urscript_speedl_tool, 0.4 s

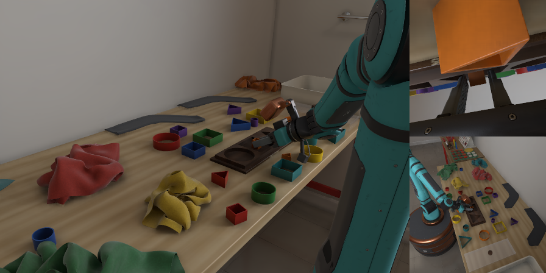R 191 430 976, -66 53 54, -63 0 -77, 33. Camera 462, 1 39 92, 100 -3 0

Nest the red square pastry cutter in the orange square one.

speedl(in_tool([-0.049, 0.029, -0.045, 0.03, 0.09, 0.03]), a=5)
rq_move(179)
